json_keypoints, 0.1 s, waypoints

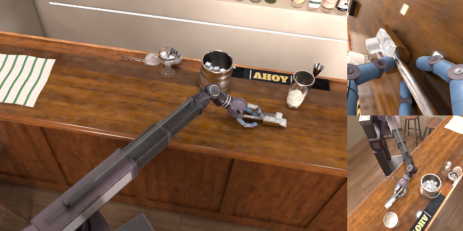R 57 -890 1093, -61 -62 -50, 36 35 -87, 35, tips 0 -25 146, 22 13 147, -21 14 147. Camera -516 -37 2383, 49 -35 -80, -57 -82 1
{"arm": {"points": [130.2, -816.2, 1152.8, 46.9, -899.5, 1117.0, 66.4, -880.5, 1069.4], "thumb": [0.0, -25.3, 146.5], "index": [21.9, 13.3, 146.8], "middle": [-21.2, 13.7, 146.7]}}

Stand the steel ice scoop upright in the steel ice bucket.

{"arm": {"points": [130.6, -819.4, 1154.6, 47.0, -902.9, 1119.0, 67.8, -882.4, 1069.0], "thumb": [0.0, -25.9, 146.8], "index": [22.8, 16.3, 147.3], "middle": [-22.1, 16.3, 147.3]}}
